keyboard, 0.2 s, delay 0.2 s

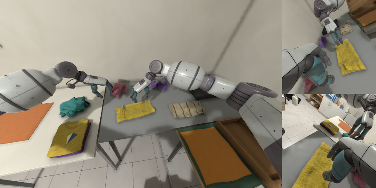R -3 491 488, -1 100 1, -94 -1 -33, 51, tips 21 23 153, 30 94 155, 6 94 155. L -248 439 481, 8 100 5, -87 9 -49, 36, tips 21 -30 153, 30 -86 155, 6 -86 155. Base. Head -10 42. Camera 1414, 0 67 74, 100 0 0

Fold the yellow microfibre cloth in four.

R> a10 f12 s4 z19
